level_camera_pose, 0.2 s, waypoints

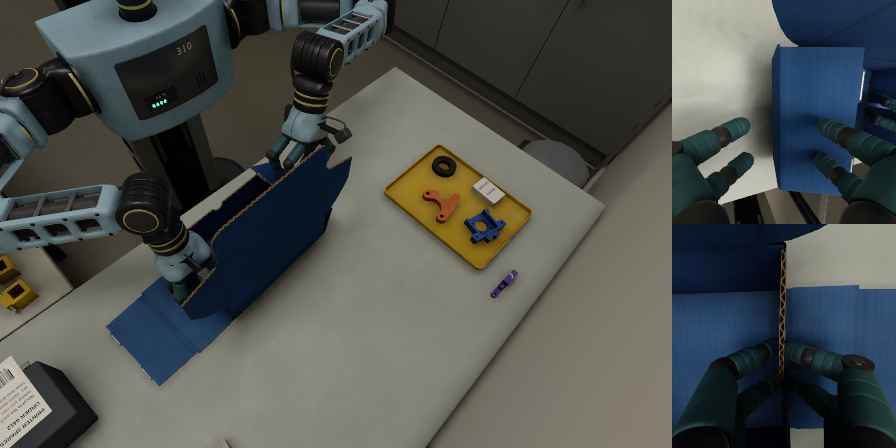R -195 716 283, 20 96 -18, -67 0 -74, 0, tips 18 -7 130, 19 5 120, -19 7 128, -19 -7 128. L -34 646 491, -14 90 -42, -60 -41 -69, 57, tips 19 37 119, 19 -37 119, -19 -37 119, -19 36 119. Base. Camera 739, 5 86 51, 100 -6 0
R451679321520596482433500426000t500500500i500500500m500500500r500500500 L492662373486590458440459431057t500500500i500500500m500500500r500500500 B500500500

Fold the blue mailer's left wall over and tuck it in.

R451680321519597483433500426000t501521488i500486493m500490495r500510495 L486666366486589458440458431057
